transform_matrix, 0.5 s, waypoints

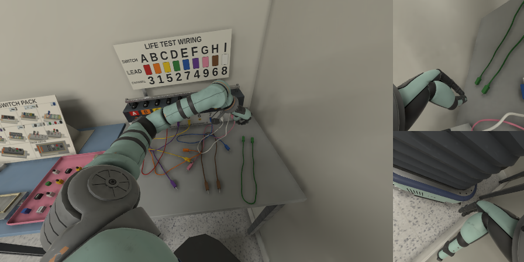R 57 -299 383, -21 -43 -88, 50 72 -47, 81, tips 13 -10 103, 18 89 104, 3 90 105. L 570 222 962, 36 18 -92, -45 89 0, 0, tips 13 -33 103, 14 -44 104, 5 -37 60. Base. Head 41 37. Camera 139 57 1345, 51 52 -69, 65 -76 -10
right matrix: -0.839 0.502 -0.212 0.057 0.541 0.725 -0.426 -0.299 -0.060 -0.472 -0.880 0.383; gripper: 0.081; thumb: 0.013 -0.010 0.103; index: 0.018 0.089 0.104; middle: 0.003 0.090 0.105
left matrix: -0.817 -0.454 0.356 0.570 -0.415 0.891 0.184 0.222 -0.400 0.002 -0.916 0.962; gripper: 0.000; thumb: 0.013 -0.033 0.103; index: 0.014 -0.044 0.104; middle: 0.005 -0.037 0.060
base: 0.000 0.000 0.000
head: 0.712 0.640

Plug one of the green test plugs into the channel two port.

right matrix: -0.839 0.502 -0.211 0.057 0.541 0.725 -0.427 -0.299 -0.061 -0.472 -0.879 0.383
left matrix: -0.834 -0.423 0.355 0.578 -0.389 0.906 0.166 0.197 -0.392 0.000 -0.920 0.893; gripper: 0.001; thumb: 0.012 -0.032 0.104; index: 0.013 -0.047 0.105; middle: 0.005 -0.037 0.062
